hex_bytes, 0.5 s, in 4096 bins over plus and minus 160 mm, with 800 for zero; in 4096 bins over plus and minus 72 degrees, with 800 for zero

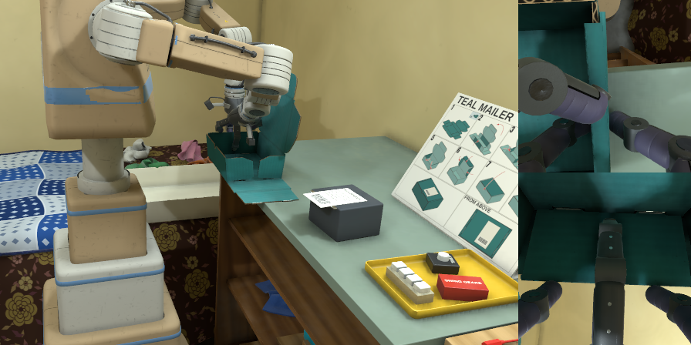R -46 432 1562, -26 55 80, -95 0 -31, 68, tips 0 -43 146, 0 42 146. L -52 486 1572, 0 100 0, -31 0 95, 5, tips 0 10 143, 0 -12 145. Base. Camera 1336, 2 34 94, 100 -5 0

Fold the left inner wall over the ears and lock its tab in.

8247FF8068008008006A080080080080080A80C800800800800800800FFF80081180E800812804800800800
